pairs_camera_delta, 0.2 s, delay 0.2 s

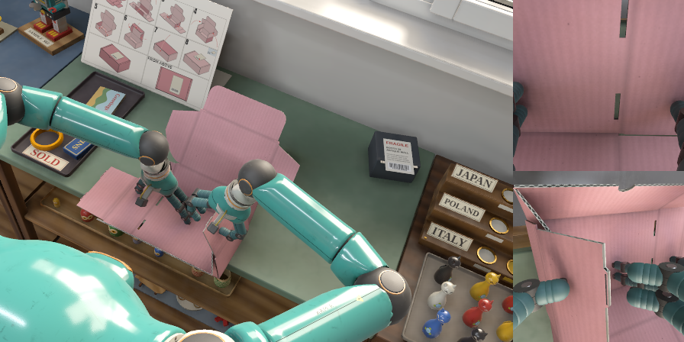R -102 115 1161, -44 43 78, -79 -61 -11, 46, tips 0 -32 129, 12 31 130, -12 31 131. L -228 78 1312, -4 54 84, -87 -43 24, 126, tips 0 75 145, 12 -75 146, -12 -74 146. Base. Camera 1861, 11 -63 -77

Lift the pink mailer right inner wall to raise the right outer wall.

R: position x=+64 y=+14 z=-18 rotation rx=-0.1 ry=-0.1 rz=+0.0 grip=-1 thumb thumb_x=+0 thumb_y=+1 thumb_z=+1 index index_x=+0 index_y=+0 index_z=+0 middle middle_x=+0 middle_y=+0 middle_z=+0 | L: position x=-5 y=+8 z=+11 rotation rx=-0.1 ry=+0.0 rz=+0.1 grip=-8 thumb thumb_x=+0 thumb_y=-3 thumb_z=+2 index index_x=+0 index_y=+3 index_z=+1 middle middle_x=+0 middle_y=+0 middle_z=+0 | base forward=+0 left=+0 turn_left=+0.0
